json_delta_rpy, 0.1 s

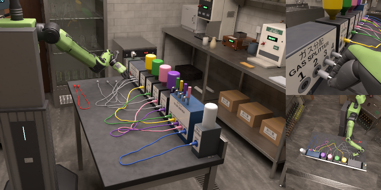R 357 -648 74, 18 -49 -85, -92 -40 3, 0, tips 14 38 125, 16 59 126, 6 44 74, -10 40 66. Base. Camera -1584 -402 845, 89 -17 -42, -17 -99 4

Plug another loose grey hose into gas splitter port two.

{"arm": {"thumb": {"thumb_x": 1.0, "thumb_y": 9.8, "thumb_z": -4.5}, "index": {"index_x": 2.0, "index_y": -9.8, "index_z": -4.9}, "ring": {"ring_x": 0.0, "ring_y": 0.0, "ring_z": -1.0}}}
